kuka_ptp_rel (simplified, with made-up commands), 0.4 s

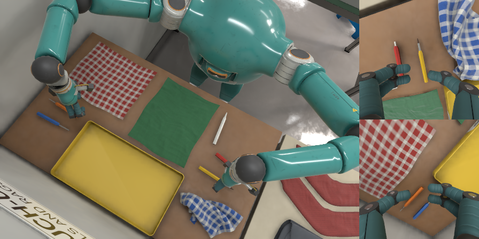R joints 118 87 -72 90 102 -98 -9, 548 -360 897, 0 0 -100, 76 65 0, 31, tips 0 -24 129, 12 24 130, -12 24 130. L joints 145 76 -104 105 -68 81 35, 515 212 881, 1 0 -100, 95 -32 1, 31, tips 0 25 130, 12 -24 130, -12 -24 130. Torso joints 313. Base. Camera 670 58 1669, -31 -10 -95, -48 87 7

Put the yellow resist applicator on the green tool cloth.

R: PTP_REL {A1 -0.33, A2 -0.33, A3 -1.76, A4 -5.78, A5 -0.82, A6 0.80, A7 9.98}
R: GRIP(31.0)
L: PTP_REL {A1 -0.96, A2 -1.95, A3 -0.49, A4 -0.37, A5 -0.58, A6 -1.71, A7 6.24}
L: GRIP(30.9)
